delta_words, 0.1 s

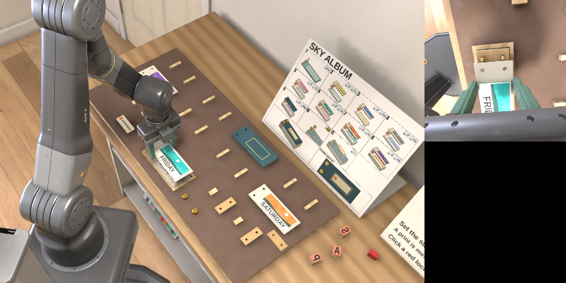R -141 1131 828, 0 100 0, 81 0 59, 57. Base. Camera 1208, 0 80 60, 100 0 0

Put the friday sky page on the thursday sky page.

R left 7 down 5 away 8 ccw 1 close 6 B500500500
